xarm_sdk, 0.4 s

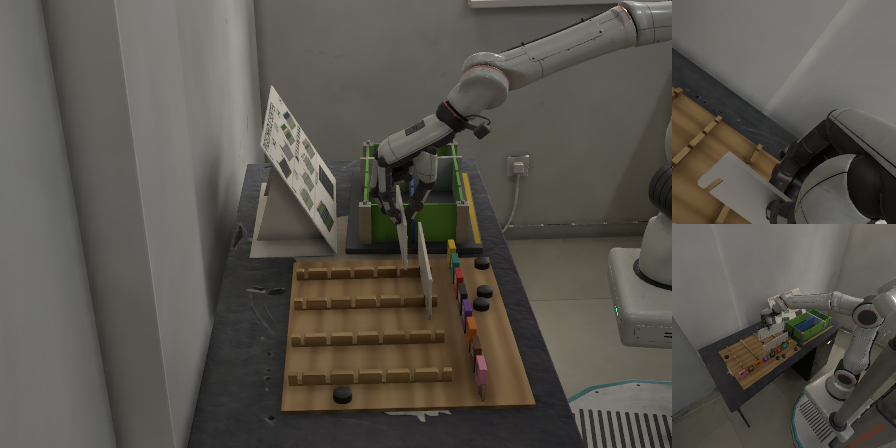R 615 199 199, 7 1 -100, 98 16 7, 0, tips 21 55 176, 34 76 177, 8 76 177, -14 58 82, -31 59 74. Base. Camera 462 1778 941, 16 -89 -43, -99 -16 -3
arm.set_servo_cartesian([614.7, 198.6, 198.9, 176.1, 0.0, 99.2])
arm.set_gripper_position(1)
arm.move_thumb(21.4, 54.5, 175.8)
arm.move_index(33.7, 75.8, 177.3)
arm.move_middle(8.2, 76.0, 177.3)
arm.move_ring(-13.8, 58.4, 81.8)
arm.move_little(-30.6, 58.5, 74.0)
base.move(0.0, 0.0, 0.0)

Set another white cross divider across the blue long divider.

arm.set_servo_cartesian([615.7, 192.2, 203.6, 176.2, 0.1, 97.7])
arm.set_gripper_position(0)
arm.move_thumb(24.3, 78.9, 166.6)
arm.move_index(31.1, 64.2, 172.9)
arm.move_middle(7.8, 64.2, 171.6)
arm.move_ring(-14.4, 61.7, 79.2)
arm.move_little(-30.5, 59.2, 72.3)
base.move(-0.1, 0.0, 0.0)
